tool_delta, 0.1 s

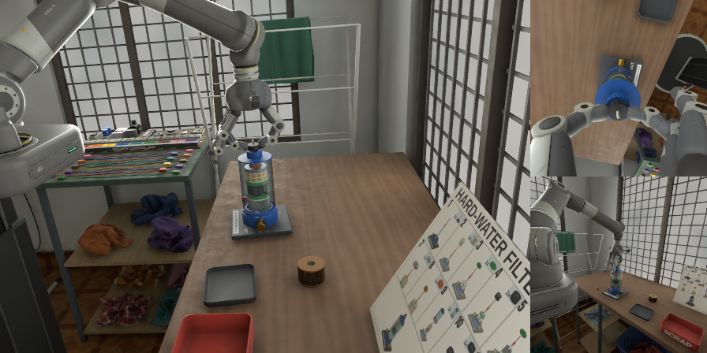R -60 376 1109, 0 100 0, -99 0 -17, 24, tips 0 -26 158, 30 95 176, 0 22 160, -30 103 174. Base. Camera 1437, -3 38 92, 100 8 0

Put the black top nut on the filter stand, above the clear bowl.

R500499501500500497502t500498500i500500500m500502500r500499501 B500500500
